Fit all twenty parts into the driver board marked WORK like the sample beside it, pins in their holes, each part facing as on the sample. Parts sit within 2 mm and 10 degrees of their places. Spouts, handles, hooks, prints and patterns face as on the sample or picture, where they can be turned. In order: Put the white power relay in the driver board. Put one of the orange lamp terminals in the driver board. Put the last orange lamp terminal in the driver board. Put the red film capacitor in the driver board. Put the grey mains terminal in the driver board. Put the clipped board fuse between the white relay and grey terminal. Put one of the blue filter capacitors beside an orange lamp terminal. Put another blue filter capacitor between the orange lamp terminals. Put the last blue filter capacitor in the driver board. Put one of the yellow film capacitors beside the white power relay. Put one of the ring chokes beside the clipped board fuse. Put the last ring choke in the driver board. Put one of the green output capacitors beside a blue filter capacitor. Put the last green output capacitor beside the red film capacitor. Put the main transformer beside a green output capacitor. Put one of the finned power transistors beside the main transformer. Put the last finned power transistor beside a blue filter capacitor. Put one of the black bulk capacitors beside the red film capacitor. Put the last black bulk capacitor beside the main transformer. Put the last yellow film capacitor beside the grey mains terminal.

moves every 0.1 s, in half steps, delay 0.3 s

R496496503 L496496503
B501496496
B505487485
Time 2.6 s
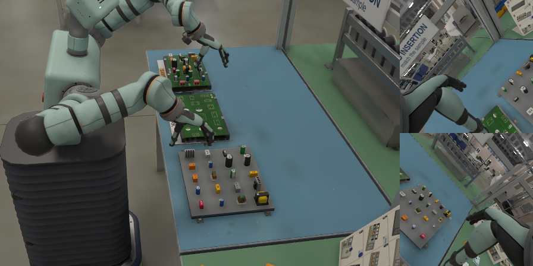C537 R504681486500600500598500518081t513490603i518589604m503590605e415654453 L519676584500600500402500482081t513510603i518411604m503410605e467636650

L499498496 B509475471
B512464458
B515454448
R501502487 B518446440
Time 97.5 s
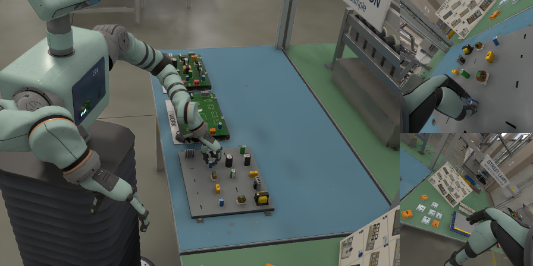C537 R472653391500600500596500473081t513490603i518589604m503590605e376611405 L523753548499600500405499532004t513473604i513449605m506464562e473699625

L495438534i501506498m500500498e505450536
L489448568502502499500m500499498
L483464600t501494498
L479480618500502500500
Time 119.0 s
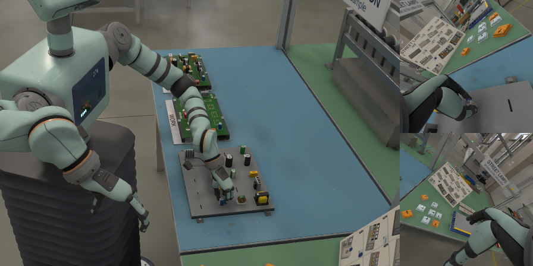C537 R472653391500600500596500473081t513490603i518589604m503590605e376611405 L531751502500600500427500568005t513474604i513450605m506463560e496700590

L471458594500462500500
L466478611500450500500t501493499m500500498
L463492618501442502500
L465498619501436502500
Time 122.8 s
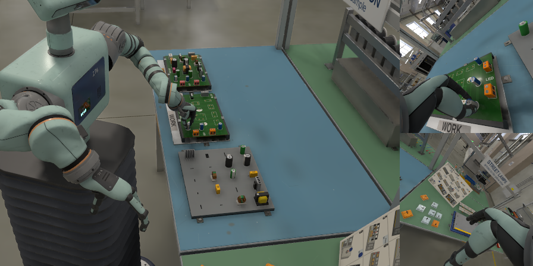C537 R472652391500600500596500473081t513490603i518589604m503590605e376611405 L502748597500600500432500427004t513473605i513450606m506463555e445690642

Lt500503500i499497500
Lt500503500i499495500m500500502
Lm500500504
Lt500501500i500498500
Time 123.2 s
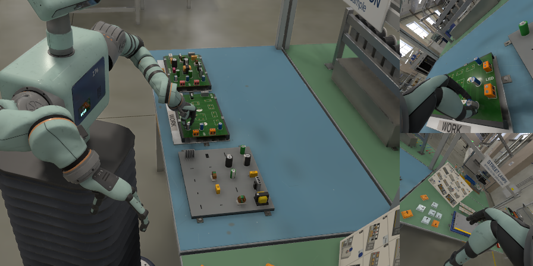C537 R472652391500600500596500473081t513490603i518589604m503590605e376611405 L502748597500600500432500427008t513476605i513448605m506463555e445690642

Lm499499503
L498488501m499500502
L498474501
L505468486500504500500m500500502
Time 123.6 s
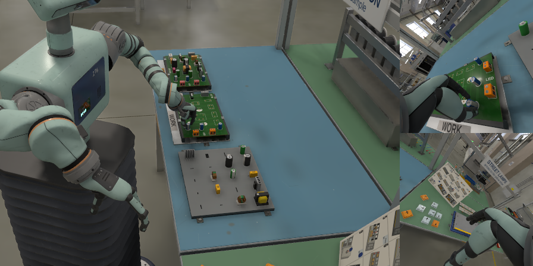C537 R472652391500600500596500473081t513490603i518589604m503590605e376611405 L502748597500600500432500427012t512478605i512443606m506463559e445690642

L513468460500512500500m500500502
L520476437500530500500t500505500i500496500e541518482
L527486422500554500500t500508500i500493500e556496488
L528492414498570501500m500500501
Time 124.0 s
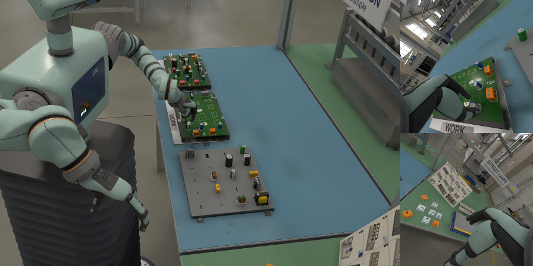C537 R472652391500600500596500473081t513490603i518589604m503590605e376611405 L502743595500600500430500428012t512478605i513443606m505463560e446690642

L528494414498576501500
L526496415498578501500
L526498415500580500500
L526498415497580500500
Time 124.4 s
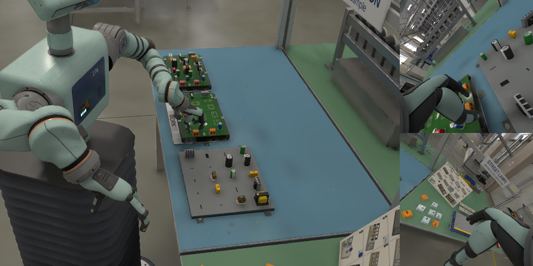C537 R472653391500600500596500473081t513490603i518589604m503590605e376611405 L508740578500600500407500463022t512485605i513437606m505463562e456691639

L526496415497578500500
L528496417497578500500e562478476
L528498414498578501500
L528498417498578501500
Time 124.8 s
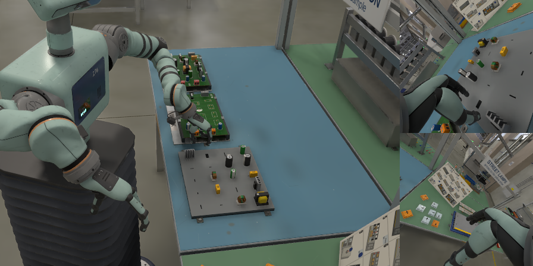C537 R472652391500600500596500473081t513490603i518589604m503590605e376611405 L513740561500600501401500514023t512486605i513436606m505463562e468688636

L526496415497578500500
L526498415497578500500
L528502414498578501500
L527508422498564501500
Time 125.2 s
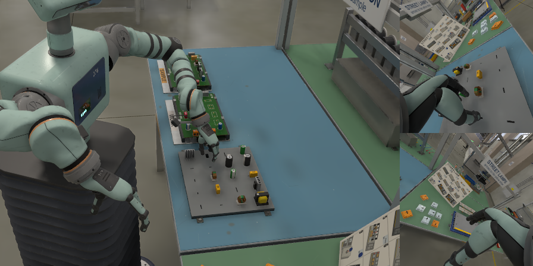C537 R472653391500600500596500473081t513490603i518589604m503590605e376611405 L520741540500600502430499572023t512486605i513436606m505463562e482685628

L522518433497540500500
L514522452497520500500
L506522478
L501516494
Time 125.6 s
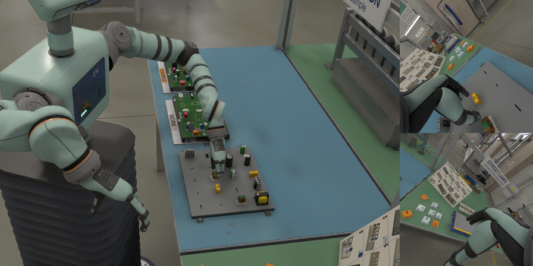C537 R472653391500600500596500473081t513490603i518589604m503590605e376611405 L525742524500600501471499596023t512486605i513436606m505463562e498681614

hold
L498498501500500500500
L498498501
hold
